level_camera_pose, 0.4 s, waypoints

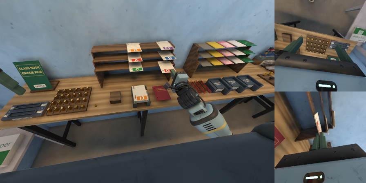R 210 338 450, -10 1 100, -1 -100 1, 1. L -407 201 170, 0 100 0, -99 0 -14, 110. Base. Head -8 49. Camera 1373, 0 76 65, 100 0 0
R553585362490501600499400501001 L398550293500600500401500486110 B500500500 E500500

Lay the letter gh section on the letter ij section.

R523584341490501600500400501000
